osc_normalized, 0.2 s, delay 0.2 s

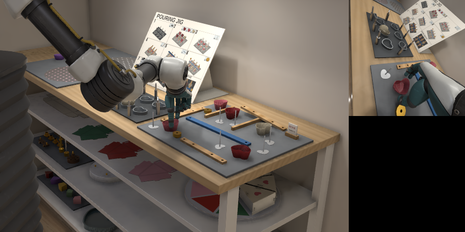R 427 -459 843, -1 0 -100, 99 13 0, 57, tips 15 10 124, 24 83 125, 6 83 125, -10 41 66, -21 39 60. Base. Camera -963 -830 1447, 89 24 -38, 26 -97 1

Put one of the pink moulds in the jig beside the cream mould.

[0.000, -0.002, -0.028, 0.000, 0.000, 0.000, -0.19, 0.000, 0.000, 0.000, 0.000, 0.000, 0.000, 0.000, 0.000, 0.000, 0.000, 0.000, 0.000, 0.000, 0.000, 0.000, 0.000, 0.000, 0.000]
